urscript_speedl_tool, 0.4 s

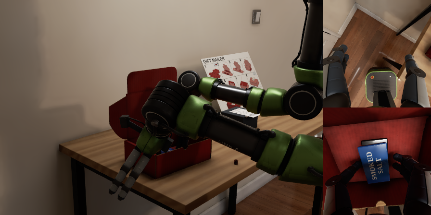R 32 467 1116, -5 99 10, 77 -3 64, 72, tips 0 -46 146, 12 44 146, -12 43 146. L -66 379 763, -44 89 15, 31 -1 95, 126, tips 0 76 146, 12 -74 147, -12 -74 147. Base. Camera 501, 0 27 96, 100 -1 0

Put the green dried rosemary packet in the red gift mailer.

speedl(in_tool([0.010, 0.001, -0.075, 0.00, 0.00, 0.00]), a=5) # right
rq_move(74) # right
set_thumb([0.000, -0.027, -0.001]) # right
set_index([0.000, 0.026, 0.001]) # right
set_middle([0.000, 0.026, 0.002]) # right
speedl(in_tool([0.000, 0.000, 0.000, 0.00, 0.00, 0.00]), a=5) # left
rq_move(0) # left
set_thumb([0.000, 0.000, 0.000]) # left
set_index([0.000, 0.000, 0.000]) # left
set_middle([0.000, 0.000, 0.000]) # left
set_base([0.000, 0.000, 0.000])
